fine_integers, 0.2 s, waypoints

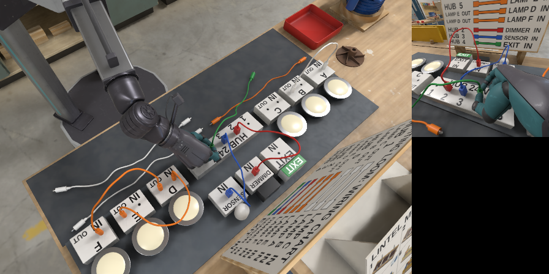R 727 -260 59, 19 61 -77, 93 -37 -7, 0, tips 19 36 103, 19 59 103, 7 33 70, -8 29 66, -17 29 61. Base. Camera 880 -593 769, -23 43 -87, 88 48 1
72738,-26038,5907,-21758,-14377,-7289,0,1872,3633,10350,1886,5869,10348,686,3261,6993,-781,2869,6610,-1725,2908,6110,0,0,0

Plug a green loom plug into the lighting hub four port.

72747,-26025,5639,-21761,-14371,-7282,0,1884,4036,9983,1990,5227,9982,684,3275,7005,-861,2888,6281,-1503,2971,6345,-6,-16,1
